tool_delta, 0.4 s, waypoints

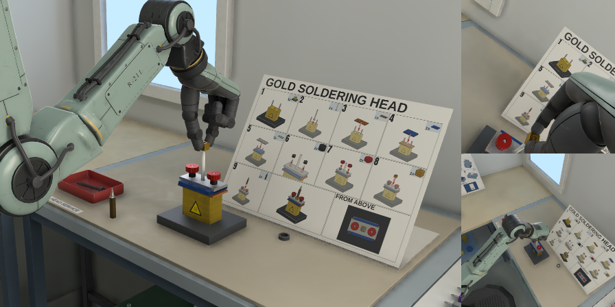R -37 322 1044, -2 100 4, 64 -2 77, 3, tips 20 41 148, 21 72 150, 8 55 76, -13 52 68. Camera 1360, 1 32 95, 100 -4 0

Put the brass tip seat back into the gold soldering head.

R499500507500500502497t501508498i501492498m500499501r500500500
